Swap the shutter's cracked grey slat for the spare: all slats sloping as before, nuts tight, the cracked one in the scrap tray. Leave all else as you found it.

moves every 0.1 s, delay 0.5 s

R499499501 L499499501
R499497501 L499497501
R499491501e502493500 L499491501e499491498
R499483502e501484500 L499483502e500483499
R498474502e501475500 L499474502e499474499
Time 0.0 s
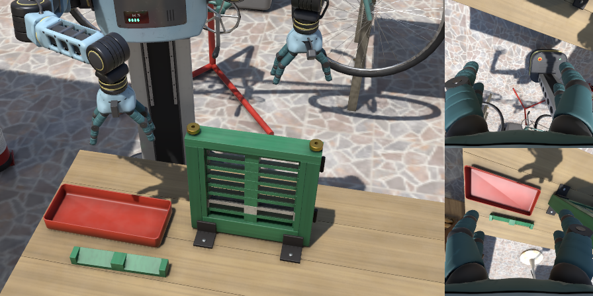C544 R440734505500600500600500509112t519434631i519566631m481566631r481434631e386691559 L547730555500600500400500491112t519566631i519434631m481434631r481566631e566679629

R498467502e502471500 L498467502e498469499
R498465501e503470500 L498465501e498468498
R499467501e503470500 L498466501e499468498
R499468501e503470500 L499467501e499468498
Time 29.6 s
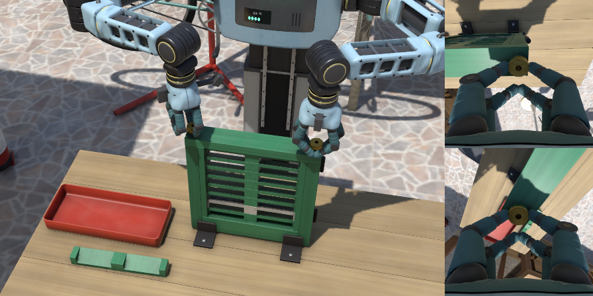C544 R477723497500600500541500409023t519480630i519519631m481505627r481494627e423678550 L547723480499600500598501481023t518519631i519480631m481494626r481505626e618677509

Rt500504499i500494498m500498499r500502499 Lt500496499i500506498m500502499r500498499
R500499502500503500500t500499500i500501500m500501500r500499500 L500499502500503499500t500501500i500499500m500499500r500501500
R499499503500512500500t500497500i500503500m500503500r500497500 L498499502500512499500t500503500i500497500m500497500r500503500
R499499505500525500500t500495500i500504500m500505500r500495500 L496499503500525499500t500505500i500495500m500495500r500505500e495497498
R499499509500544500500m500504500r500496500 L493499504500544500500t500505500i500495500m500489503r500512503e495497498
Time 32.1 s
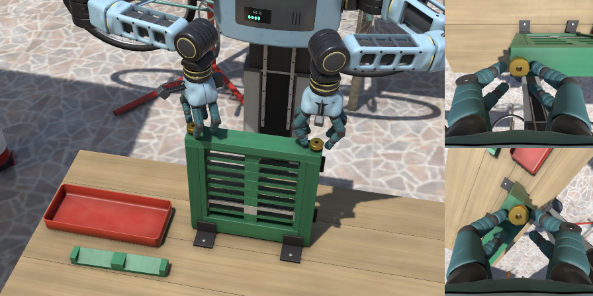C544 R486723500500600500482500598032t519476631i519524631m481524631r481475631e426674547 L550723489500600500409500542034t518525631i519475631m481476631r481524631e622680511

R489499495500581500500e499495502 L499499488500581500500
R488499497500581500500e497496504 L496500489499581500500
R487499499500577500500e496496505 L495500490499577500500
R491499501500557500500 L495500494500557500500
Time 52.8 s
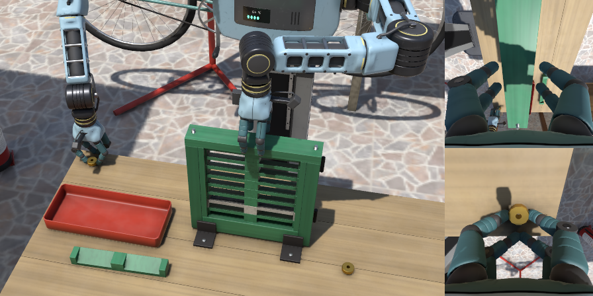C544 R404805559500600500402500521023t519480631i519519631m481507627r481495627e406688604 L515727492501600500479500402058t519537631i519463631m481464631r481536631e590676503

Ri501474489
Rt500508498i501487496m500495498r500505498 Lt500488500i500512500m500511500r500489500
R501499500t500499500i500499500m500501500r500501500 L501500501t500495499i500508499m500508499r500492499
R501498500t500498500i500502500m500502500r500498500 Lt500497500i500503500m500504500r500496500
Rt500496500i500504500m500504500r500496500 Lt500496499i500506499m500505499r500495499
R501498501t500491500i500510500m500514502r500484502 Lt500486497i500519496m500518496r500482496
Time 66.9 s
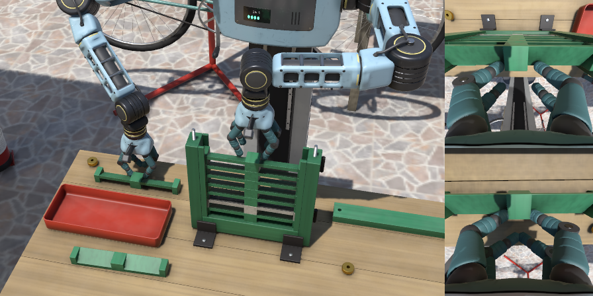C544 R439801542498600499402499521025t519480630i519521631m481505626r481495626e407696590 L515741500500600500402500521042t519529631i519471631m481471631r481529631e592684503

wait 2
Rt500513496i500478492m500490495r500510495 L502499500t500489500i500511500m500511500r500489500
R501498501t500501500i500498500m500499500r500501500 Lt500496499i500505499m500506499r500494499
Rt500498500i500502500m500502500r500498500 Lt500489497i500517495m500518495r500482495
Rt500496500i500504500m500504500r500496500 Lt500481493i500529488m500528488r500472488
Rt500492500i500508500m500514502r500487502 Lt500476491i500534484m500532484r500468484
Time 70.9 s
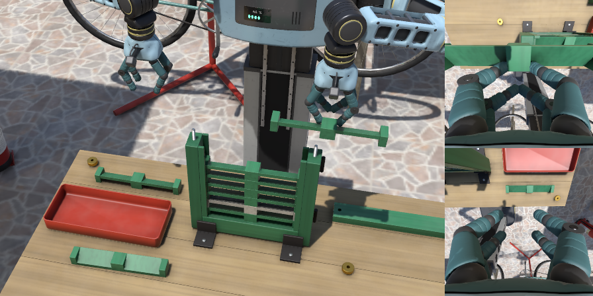C544 R460717530499600499402499521042t519470631i519529631m481529631r481471631e406679586 L565709489499600497402500522025t519520630i519479630m481495626r481505625e631675517

R567500465 L530579495
R567501465 L516585498e508513512
R566505465 L507588500
R564511466 L503589502
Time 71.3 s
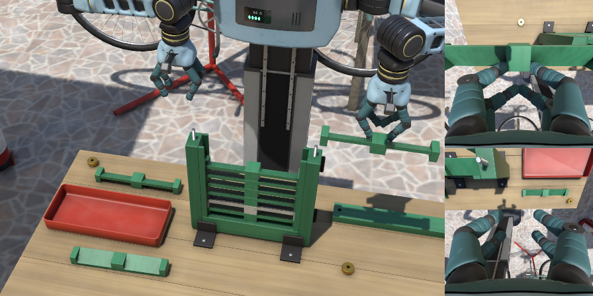C544 R478716520498600500402499521042t519470631i519529631m481529631r481471631e415677560 L586719485499600497402500522025t519520630i519479630m481495626r481505625e646680532

R556526470 L501590503t499478491
R547541476 L500590503
R531556484 L498590503
R517565491 L498588503
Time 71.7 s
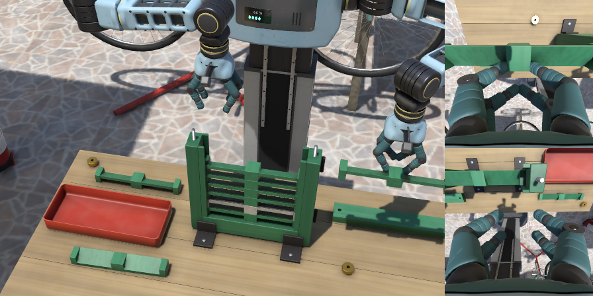C544 R499716509499600501402498521042t519470631i519529631m481529631r481471631e432675542 L593744483500600497402501521025t519520630i519479630m481495626r481505625e649685537

R507563497 L498582503
R502555500 L498573503e480526484
R500541501 L498556503
R499528502 L499539502
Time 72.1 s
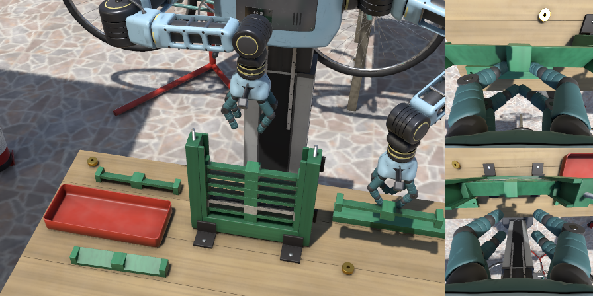C544 R516729500498600501402498521042t519470631i519529631m481529631r481471631e446679533 L594775483500600497402501521025t518520630i519479630m481495626r481505625e646691534

R499516502 L499522501
R499508502500500499500 L499511501
hold
hold
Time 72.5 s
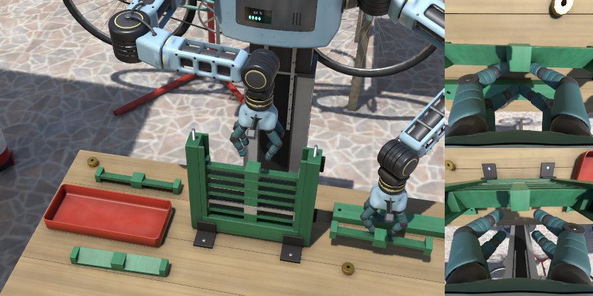C544 R517744499499600500402499521042t519470631i519529631m481529631r481471631e448687532 L594796483500600497402501521025t518520630i519479630m481495626r481505625e641699529

hold
hold
hold
R498500501 L498499502
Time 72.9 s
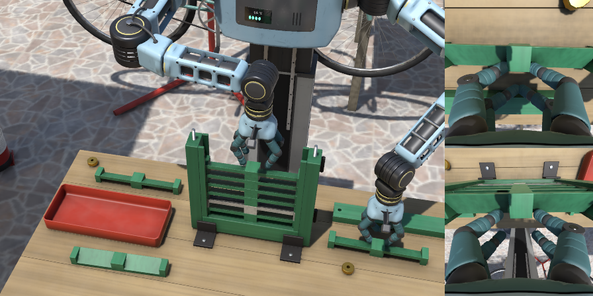C544 R517748500500600500402500521042t519470631i519529631m481529631r481471631e448689532 L594802483500600496402501521025t518520630i519479630m481495626r481505625e639702528

L497499502
hold
R498499502
hold
hold
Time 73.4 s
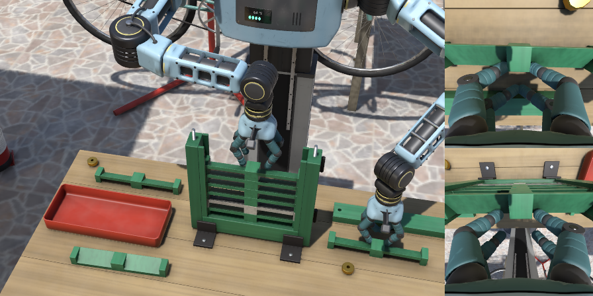C544 R517749499500600500402500521042t519470631i519529631m481529631r481471631e448689532 L594802483500600496402501521025t518520630i519479630m481495626r481505625e639702528

Li499535482
hold
R499500501t500510500i500489500m500489500r500510500 Lt500488496i499521492m500509495r500491495
Rt500511500i500488500m500488500r500511500 L499498501t500499500i500502500m500501500r500499500
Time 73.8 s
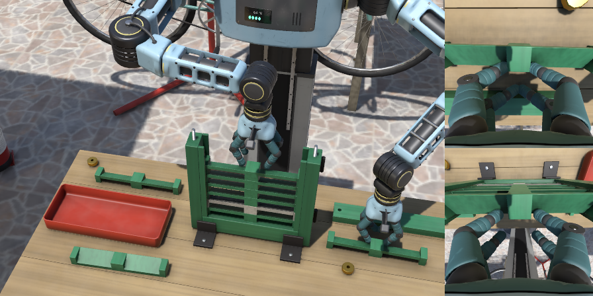C544 R516749500500600500402500521042t519470631i519529631m481529631r481471631e447689533 L593802483500600496402501522025t518520630i519479630m481495626r481505625e639702528

Rt500508500i500496500m500493500r500508500 Lt500502500i500498500m500498500r500502500
Rt500504499i500492497m500493498r500507498 Lt500504500i500496500m500496500r500504500
Rt500512495i500478491m500482492r500517493 Lt500507500i500493500m500487502r500513502
Rt500520491i500466483m500472485r500528486 L500498501t500508500i500492500m500484503r500516503
Ri500467483m500476486r500524487 Lt500503501i500497500m500484504r500516504
Rt499523490i500464481m500483490r500518490 L500497501m500489503r500511503
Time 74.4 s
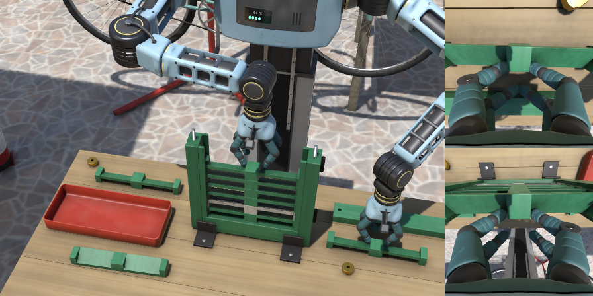C544 R516749500500600500402500521028t519478631i519522632m481520631r481479631e447689533 L593801483500600496402501522028t518522630i519477631m481494626r481506626e639702528

Ri500464482 L500490501m500493502r500507502
R499498502t500523491 L499476501t501500500m500496501r500504501
R499491502 L499458501
R499476502 L499439501m500498500r500502500
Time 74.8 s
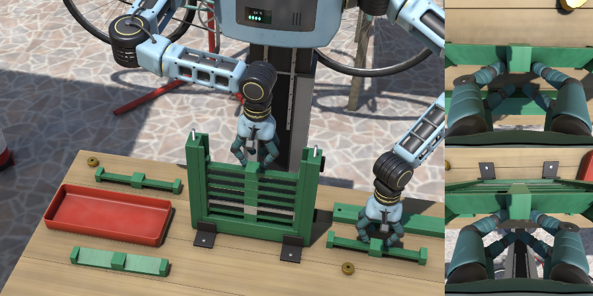C544 R516749500500600500402500521025t519479630i519521631m481505625r481494625e447689533 L593801483500600496402501522042t518529630i519471631m481481628r481519628e639702528

R499460501 L500427501
R499447501 L500419502
R499440501 L500417502
R499437502 L499417502
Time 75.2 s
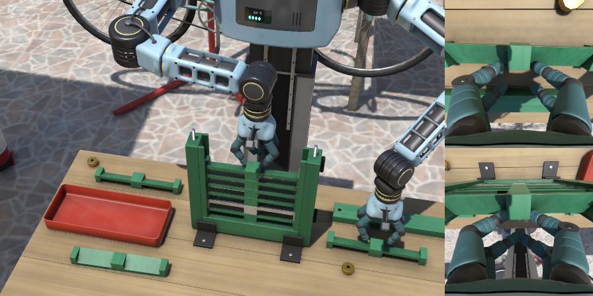C544 R516749500500600500402500521025t519479630i519521631m481505625r481495625e447689533 L593797483500600496402501521042t518529631i519471631m481472631r481527631e641699529

R500439502 L499424502
R500445502 L499437502
R499457501e505477500 L500454502
R499473501 L500473501
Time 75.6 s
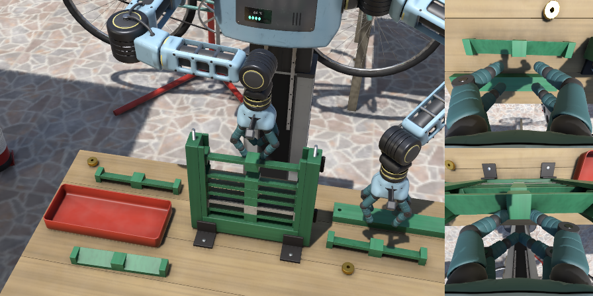C544 R516737500500600500402500521025t519480630i519521631m481505625r481495625e447683532 L593775483500600495402501521042t519529631i519471631m481471631r481529631e647691534

L500487501
hold
hold
hold
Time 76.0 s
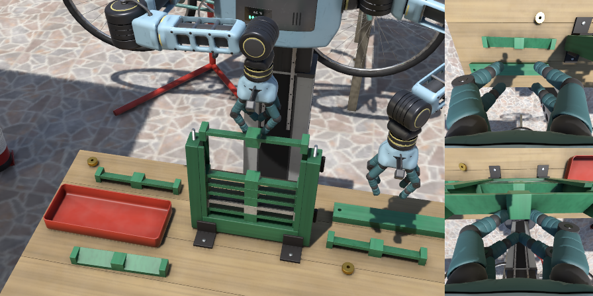C544 R516717500500600500402500521025t519480630i519521631m481505625r481495625e448675532 L593751483500600495402501521042t519529631i519471631m481471631r481529631e649686537

R485500510 L498486501
R470500518 L497471502
R450500529 L493453503
R436499536 L486441505
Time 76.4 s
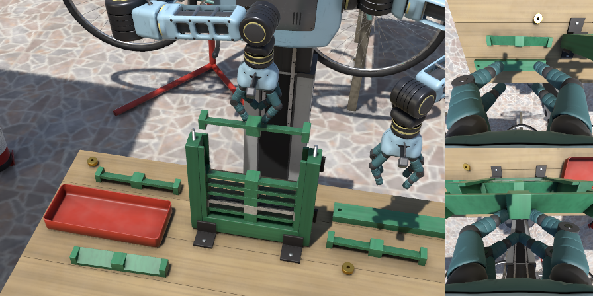C544 R516714500500600500402500521025t519480630i519521631m481505625r481495625e449672532 L593748483500600496402501521042t519529631i519471631m481471631r481529631e649686537

R427499541500500501500 L475438507
R424500543 L465440509501500500500
R424500544 L452450512502500500500
R424500544500500501500 L443460514e467485461
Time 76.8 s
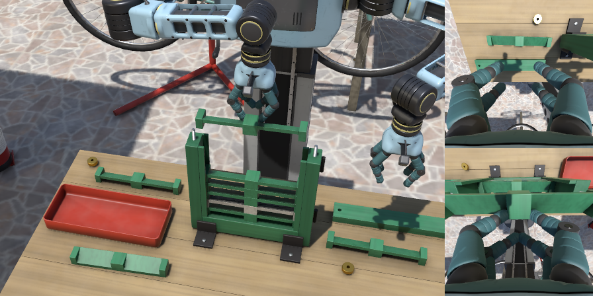C544 R512714502500600500402500521025t519480630i519521631m481505625r481495625e441673536 L593744483500600496402501521042t519529631i519471631m481471631r481529631e649684537

R423501545 L434473516e459486457
R423502545 L430483517e454485458
R424508545 L428491518501500500500
R427517543501500502500 L427496518501500500500
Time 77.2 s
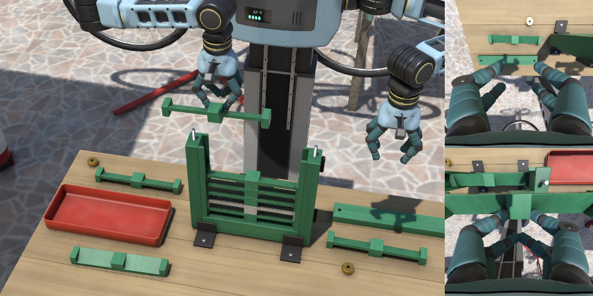C544 R490713514500600499402500521025t519480630i519521631m481505625r481495625e422676552 L585725485500600496402500521042t519529631i519471631m481471631r481529631e645681531

R434532540 L428499518
R443547535 L428500518501500500500
R457562527 L428501518501500501500
R470572519 L428505517501500501500
